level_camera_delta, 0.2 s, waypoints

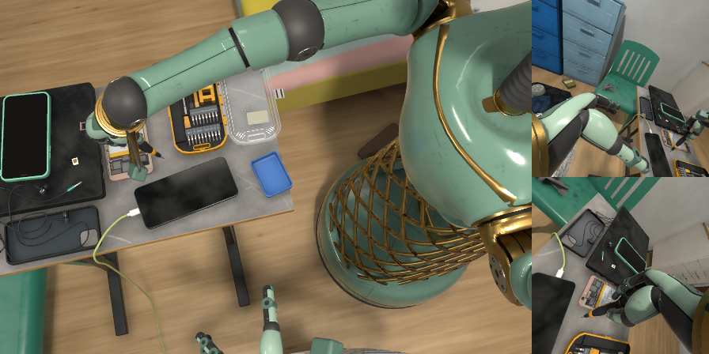R -207 749 296, 26 96 13, -95 24 19, 14, tips 12 26 104, 20 53 105, 5 53 106. L -34 641 27, -38 45 81, 78 -32 54, 81, tips 13 10 103, 18 -89 104, 3 -89 105. Camera 853, 0 95 30, 100 0 0

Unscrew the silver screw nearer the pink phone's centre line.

R501500496500489500501t500500500i500499500m500500500 L500500500
